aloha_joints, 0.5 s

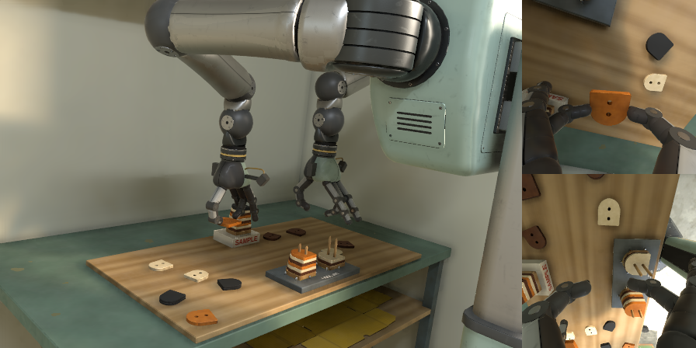R joints 99 31 -116 121 -67 -4 -8, 413 -132 137, 0 0 -100, -100 -10 0, 45, tips 0 -32 129, 23 102 129, 0 31 130, -23 103 129. L joints 92 20 -110 96 -70 -1 87, 510 78 117, 1 -1 -100, -21 98 -1, 45, tips 0 33 129, 23 -84 142, 0 -30 131, -23 -90 139. Torso joints 807. Base. Camera -311 822 444, 69 -70 -18, -70 -71 10
[1.603, 0.354, -1.916, 1.669, -1.225, -0.009, 1.519, 0.35, 0.000, 0.033, 0.129, 0.023, -0.084, 0.142, 0.000, -0.030, 0.131, -0.023, -0.090, 0.139, 1.731, 0.540, -2.030, 2.116, -1.176, -0.075, -0.138, 0.36, 0.000, -0.032, 0.129, 0.023, 0.102, 0.129, 0.000, 0.031, 0.130, -0.023, 0.103, 0.129, 0.807, 0.000, 0.000, 0.000]

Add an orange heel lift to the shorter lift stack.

[1.586, 0.127, -1.890, 1.783, -1.244, -0.057, 1.751, 0.24, 0.000, 0.022, 0.125, 0.023, -0.079, 0.145, 0.000, -0.013, 0.125, -0.023, -0.087, 0.142, 1.592, 0.426, -2.128, 1.515, -1.026, 0.047, -0.775, 0.36, 0.000, -0.032, 0.129, 0.023, 0.102, 0.130, 0.000, 0.031, 0.130, -0.023, 0.102, 0.130, 0.807, 0.000, 0.000, 0.000]
